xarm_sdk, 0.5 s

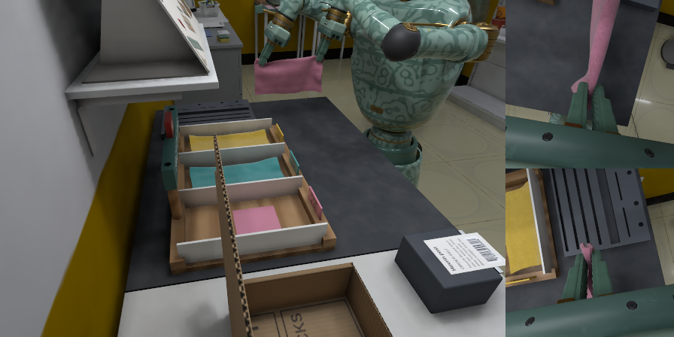R 590 -201 218, 45 -22 -87, -43 -90 0, 8. L 409 -113 218, 30 -14 -94, -43 -90 0, 8. Base. Camera 1256 650 522, -49 -66 -57, -80 60 -1
right.set_servo_cartesian([590.1, -201.3, 217.6, 180.0, -29.8, -25.7])
right.set_gripper_position(63)
left.set_servo_cartesian([409.0, -112.6, 218.2, -179.9, -19.4, -25.8])
left.set_gripper_position(63)
base.move(0.0, 0.0, 0.0)

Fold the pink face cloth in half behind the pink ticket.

right.set_servo_cartesian([590.8, -200.3, 217.3, 180.0, -29.9, -25.7])
right.set_gripper_position(34)
left.set_servo_cartesian([409.2, -112.1, 218.2, -179.9, -19.4, -25.8])
left.set_gripper_position(33)
base.move(26.6, 36.7, 0.0)
